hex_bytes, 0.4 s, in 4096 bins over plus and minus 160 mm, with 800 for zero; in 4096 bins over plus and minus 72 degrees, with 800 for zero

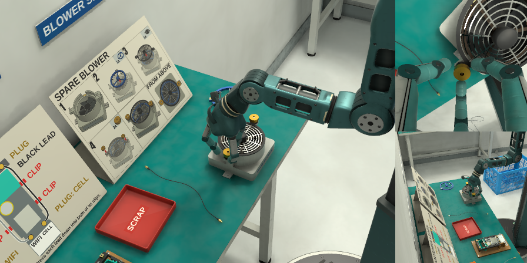R 12 983 914, 0 100 0, 97 0 -23, 36, tips 0 -26 153, 23 13 153, -23 13 152. Camera 1076, -5 70 71, 100 7 0

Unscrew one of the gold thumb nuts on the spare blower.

800800800800800800D968008718017B37D18068537D3806
